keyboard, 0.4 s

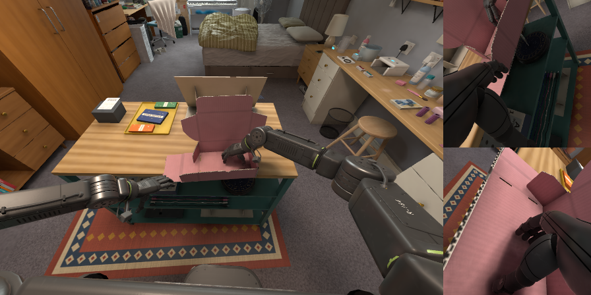R 56 585 420, 4 100 0, -97 4 23, 72, tips 13 -3 104, 18 81 105, 3 82 105, -11 82 103, -23 82 89. L -235 566 244, -2 100 -2, -69 -2 -72, 81, tips 13 31 89, 18 -110 89, 3 -111 91, -10 -111 88, -26 -106 69. Base. Camera 1402, 0 75 66, 100 0 0

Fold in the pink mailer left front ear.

R> z5 middle 1 1 0 L> d33 r1 w45 k2 e4 j2
